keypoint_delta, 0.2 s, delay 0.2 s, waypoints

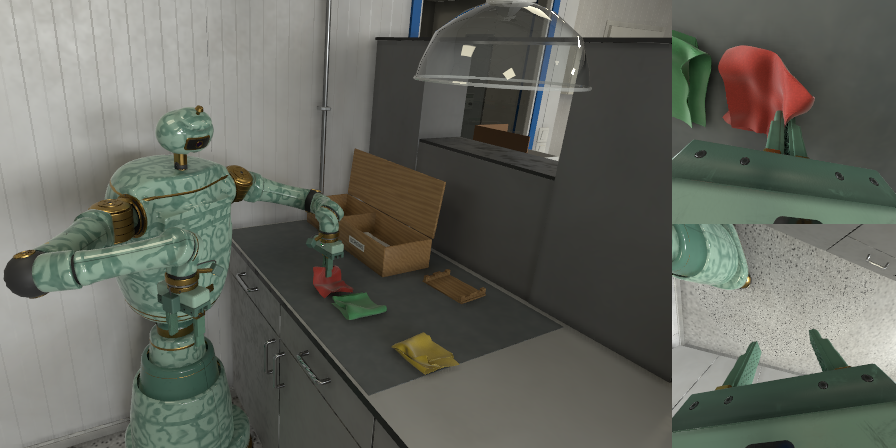R -302 604 895, 0 100 0, 87 1 -50, 68. L 5 702 1435, 1 100 -1, -58 1 81, 3. Base. Camera 1644, 2 34 94, 100 -5 0

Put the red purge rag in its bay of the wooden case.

R500500500501500501501500501 L507455493506501489501500496 B500500500
